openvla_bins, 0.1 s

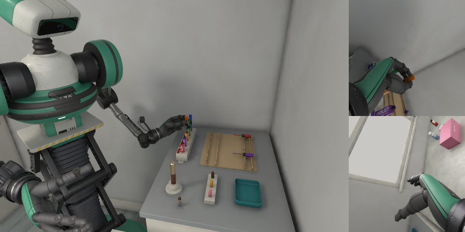R -174 150 428, 97 -26 5, 21 66 -72, 96, tips 15 -12 123, 21 106 124, 4 106 125, -13 107 122, -28 104 102. L 53 21 1078, 91 -20 -36, -24 44 -86, 11, tips 16 -34 124, 24 -60 126, 6 -59 125, -10 -43 56, -22 -42 51. Base. Camera 610, -4 -91 -42

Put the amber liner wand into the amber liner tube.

128 128 128 128 128 128 255 128 128 128 128 128 128 128 128 128 128 128 128 128 128 128 128 134 131 128 128 128 0 128 128 128 128 128 128 128 128 128 128 128 128 128 128 128 128 128 128
